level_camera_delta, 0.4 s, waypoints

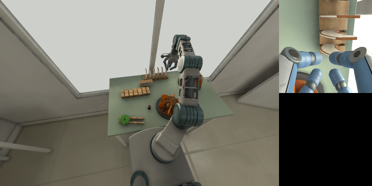R 280 569 734, -2 100 10, 58 -6 81, 25, tips 0 -22 157, 22 0 158, 0 22 157, -22 0 158. Base. Camera 725, 0 80 60, 100 0 0

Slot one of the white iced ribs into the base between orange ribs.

R502539502501501499500i500500500m500500500r500500500 B500500500
